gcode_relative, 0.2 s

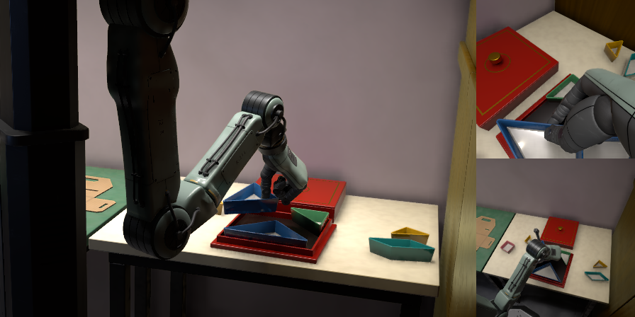R 480 195 84, -11 52 -85, 88 -34 -33, 0, tips 21 48 148, 23 65 150, 8 54 76, -13 51 67. Base. Camera -432 -1163 609, 50 83 -26, 86 -51 4

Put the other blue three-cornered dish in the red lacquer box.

G91 G1 X-5.7 Y1.1 Z-3.2 A0.3 B0.0 C1.5 S0.0
